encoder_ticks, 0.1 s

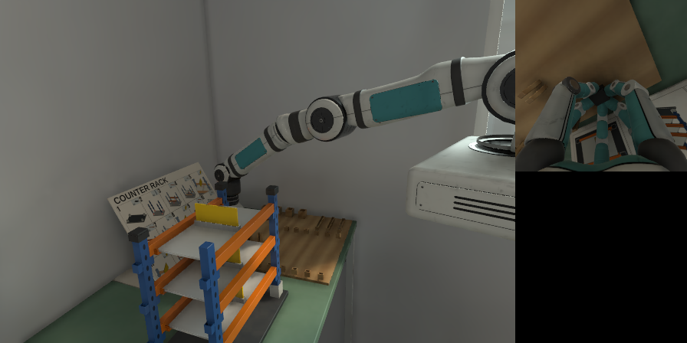R joints -5 94 29 0 57 -16, 772 69 843, 0 0 -100, 93 37 0, 16, tips 0 -19 146, 17 -2 145, 5 13 143, -6 13 143, -19 -4 145. Torso joints 875. Base. Camera -13 699 1368, 69 -67 -26, -71 -71 -5
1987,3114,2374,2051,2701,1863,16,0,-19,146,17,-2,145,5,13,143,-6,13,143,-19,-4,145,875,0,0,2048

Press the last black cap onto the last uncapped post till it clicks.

1986,3086,2412,2051,2691,1863,1,0,6,129,-15,2,122,-3,-12,126,3,-10,127,14,1,121,875,0,0,2048
